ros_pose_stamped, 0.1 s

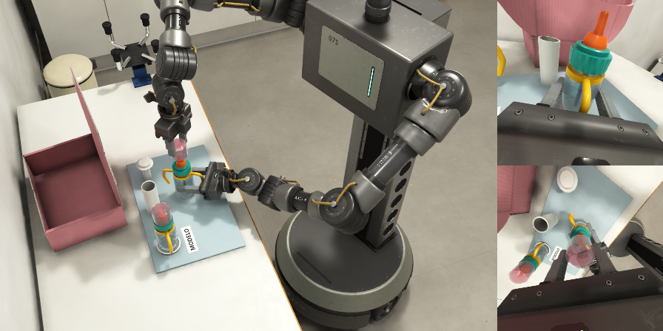R 568 -214 217, 0 0 -100, -93 -38 0, 48. L 567 -213 68, 61 -78 -17, -79 -62 0, 56. Base. Camera 1106 753 1366, -42 -51 -75, -76 65 -2
right_pose: {position: {x: 0.5680, y: -0.2138, z: 0.2175}, orientation: {x: 0.830, y: -0.557, z: 0.001, w: 0.002}}
right_gripper: {position: 0.0476}
left_pose: {position: {x: 0.5674, y: -0.2130, z: 0.0682}, orientation: {x: 0.688, y: -0.335, z: 0.578, w: 0.283}}
left_gripper: {position: 0.0563}
base: {forward: 0.0000, left: 0.0000, turn_left: 0.000}

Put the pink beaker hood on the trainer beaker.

right_pose: {position: {x: 0.5684, y: -0.2137, z: 0.2124}, orientation: {x: 0.830, y: -0.557, z: 0.001, w: 0.001}}
right_gripper: {position: 0.0395}
left_pose: {position: {x: 0.5678, y: -0.2130, z: 0.0683}, orientation: {x: 0.689, y: -0.334, z: 0.578, w: 0.283}}
left_gripper: {position: 0.0515}
base: {forward: -0.0001, left: 0.0000, turn_left: 0.000}
